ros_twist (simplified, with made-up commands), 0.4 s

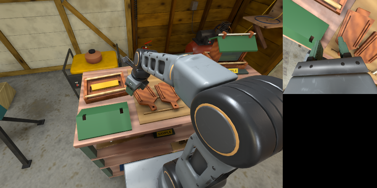R 438 99 995, 22 25 -94, 65 -76 -4, 46. Base. Head -12 48. Camera 17 150 1427, 65 -14 -74, -21 -98 0

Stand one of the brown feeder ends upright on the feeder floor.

twist: {linear: {x: -0.089, y: -0.130, z: -0.057}, angular: {x: -0.08, y: 0.09, z: -0.71}}
gripper: {position: 0.046}
cmd_vel: {linear: {x: 0.000, y: 0.000}, angular: {z: 0.000}}
head: {pan: 0.00, tilt: 0.00}
